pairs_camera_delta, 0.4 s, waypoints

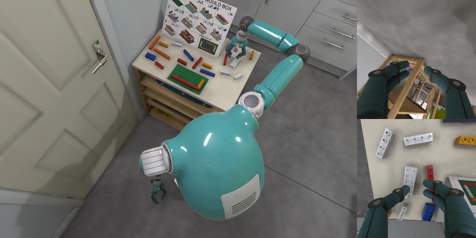R 339 -388 1271, -3 40 91, -93 -34 12, 27, tips 0 -22 145, 12 21 146, -12 21 146. L -136 576 1486, 4 95 31, 78 -22 59, 30, tips 0 24 146, 12 -23 147, -12 -23 147. Base. Camera 1828, 2 -40 -91

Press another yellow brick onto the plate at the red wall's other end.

R: position x=+130 y=-45 z=+34 rotation rx=+0.1 ry=+0.2 rz=-0.1 grip=-1 thumb thumb_x=+0 thumb_y=+1 thumb_z=+0 index index_x=+0 index_y=+0 index_z=+0 middle middle_x=+0 middle_y=+0 middle_z=+0 | L: grip=-1 thumb thumb_x=+0 thumb_y=+0 thumb_z=-1 index index_x=+0 index_y=+0 index_z=+0 middle middle_x=+0 middle_y=+0 middle_z=+0
